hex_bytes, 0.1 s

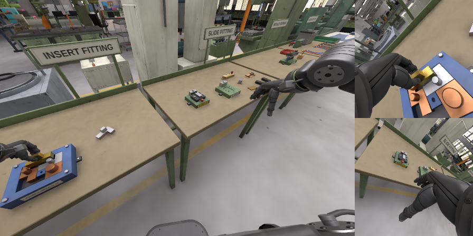R 308 268 348, 0 100 0, -12 0 99, 81, tips 13 -10 103, 18 89 104, 3 90 105, -11 90 102, -24 88 86. L -554 430 224, 0 100 1, 56 1 -83, 9, tips 13 -29 104, 20 -51 105, 6 -51 105, -8 -35 48, -18 -34 44. Base. Camera 508, 0 70 72, 100 0 0

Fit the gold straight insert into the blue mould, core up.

80080080080080080000080080080080080080080080080080080080080080080080D80780D8038277E3FFF800800800800800800800800800800800800800800800800800800
